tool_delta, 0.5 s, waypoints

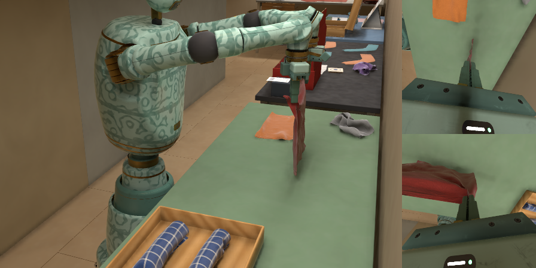R 287 431 1351, 0 100 0, 10 0 -99, 2. L 368 431 1571, 0 100 1, 93 0 -37, 2. Base. Camera 1512, 0 38 93, 100 0 0

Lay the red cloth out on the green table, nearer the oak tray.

R376438633500500480500 L499364634500500500499 B500500500
